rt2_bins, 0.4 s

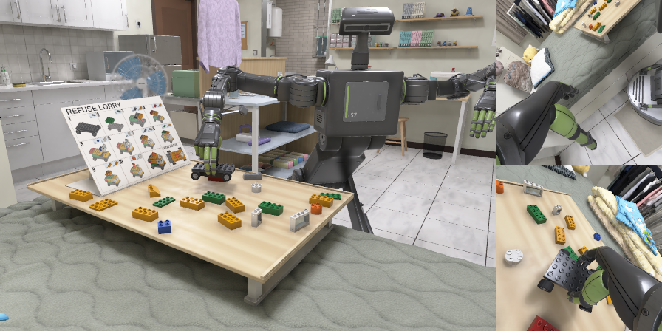R 249 -562 192, 1 -1 -100, 97 -23 1, 58, tips 15 12 124, 23 84 125, 6 85 125, -10 43 56, -22 42 51. L 228 360 281, -1 0 -100, -65 76 1, 96, tips 15 12 123, 21 -106 124, 4 -106 125, -13 -107 122, -28 -104 102. Base. Camera 1343 -589 529, -95 12 -29, 13 99 0

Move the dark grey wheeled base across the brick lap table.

0 112 128 102 128 127 133 142 128 128 128 128 128 128 128 128 128 128 128 128 128 128 128 128 128 128 128 128 128 0 128 128 128 128 128 128 128 128 128 128 128 128 128 128 128 128 128 128
